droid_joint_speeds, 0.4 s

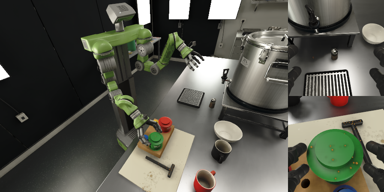R joints 18 -28 69 81 42 -86 97, 599 -289 110, 78 5 -62, 6 -100 0, 86, tips 18 -50 147, 18 52 147, -18 51 146, -18 -51 147. L joints 8 -20 96 81 48 -132 139, 543 260 339, 78 11 -61, 14 -99 1, 110, tips 18 63 147, 18 -63 147, -18 -63 147, -18 63 147. Torso joints 703. Base. Camera 913 -609 751, -60 53 -60, 70 71 -8

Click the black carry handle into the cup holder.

[0.03, 0.50, 0.26, -0.49, 0.24, -0.46, 0.16, 0.42, 0.000, -0.009, -0.001, 0.000, -0.006, -0.001, 0.000, -0.013, -0.001, 0.000, 0.009, -0.001, -0.01, 0.01, -0.01, -0.01, -0.01, 0.00, 0.00, 0.12, 0.000, 0.000, 0.000, 0.000, 0.000, 0.000, 0.000, 0.000, 0.000, 0.000, 0.000, 0.000, 0.000, 0.000, 0.000, 0.000]
